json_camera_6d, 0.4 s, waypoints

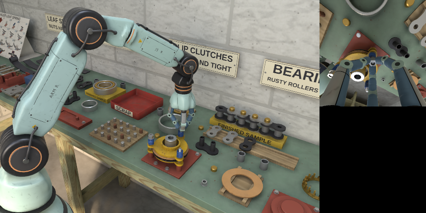R 82 75 1078, 0 87 49, 89 22 -39, 12, tips 0 -14 146, 12 8 146, -12 6 146. Base. Camera 707, 0 -87 -49
{"arm": {"position": [0.082, 0.075, 1.078], "rotation": [0.453, -0.434, 0.779, 0.892, 0.222, -0.395], "gripper": 0.012, "thumb": [0.000, -0.014, 0.146], "index": [0.012, 0.008, 0.146], "middle": [-0.012, 0.006, 0.146]}, "base": [0.000, 0.000, 0.000]}

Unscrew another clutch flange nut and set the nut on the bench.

{"arm": {"position": [0.082, 0.075, 1.078], "rotation": [-0.416, -0.450, 0.790, 0.910, -0.201, 0.364], "gripper": 0.000, "thumb": [0.000, -0.001, 0.140], "index": [-0.001, -0.003, 0.137], "middle": [0.005, -0.002, 0.137]}, "base": [0.000, 0.000, 0.000]}
